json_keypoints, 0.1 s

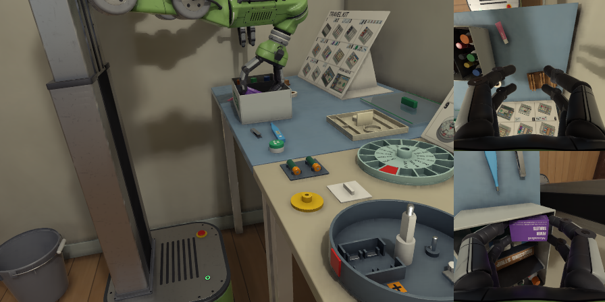R 382 -72 892, -47 2 -88, -88 6 47, 61, tips 18 -39 146, 18 38 146, -18 38 146, -18 -39 147. L 440 291 995, 0 -1 -100, 8 100 -1, 45, tips 19 30 147, 18 -30 146, -18 -31 146, -18 31 147. Base. Camera 167 -1030 1147, 10 91 -41, 98 -16 -11
{"right": {"points": [438.9, -74.1, 998.1, 417.8, -73.9, 873.2, 346.5, -69.3, 911.6], "thumb": [18.3, -38.8, 146.5], "index": [18.4, 38.2, 146.4], "middle": [-18.4, 38.0, 146.3], "ring": [-18.4, -39.0, 146.7]}, "left": {"points": [440.2, 291.4, 1114.8, 442.6, 322.9, 994.7, 437.2, 258.5, 995.0], "thumb": [18.9, 30.5, 146.6], "index": [18.4, -30.2, 146.5], "middle": [-18.4, -31.0, 146.3], "ring": [-18.4, 31.0, 146.9]}, "base": [0.0, 0.0, 0.000]}

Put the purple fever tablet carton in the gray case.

{"right": {"points": [438.1, -74.8, 980.6, 410.4, -74.0, 859.2, 352.3, -69.8, 890.6], "thumb": [18.3, -31.9, 145.6], "index": [18.4, 28.2, 145.3], "middle": [-18.4, 28.1, 144.8], "ring": [-18.4, -29.4, 145.8]}, "left": {"points": [440.2, 291.5, 1114.7, 442.6, 323.1, 994.5, 437.2, 258.8, 994.9], "thumb": [18.9, 30.6, 146.6], "index": [18.4, -30.4, 146.5], "middle": [-18.4, -31.2, 146.3], "ring": [-18.4, 31.0, 147.0]}}
